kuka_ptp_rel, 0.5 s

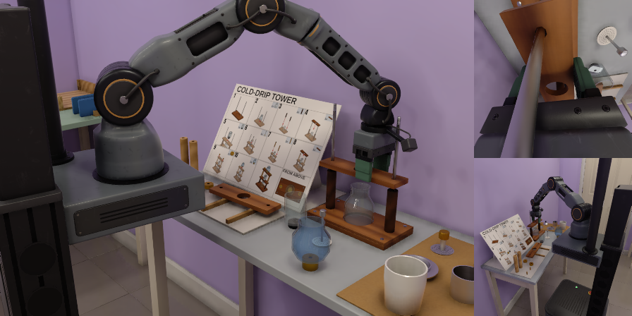R joints 20 54 77 0 51 61, 577 -186 151, -2 1 -100, -99 -15 2, 56. Torso joints 548. Base. Camera -277 -985 588, 49 81 -33, 85 -52 -2

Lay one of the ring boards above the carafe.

PTP_REL {A1 0.00, A2 1.62, A3 -0.49, A4 0.00, A5 -1.12, A6 -0.01}
GRIP(45.6)
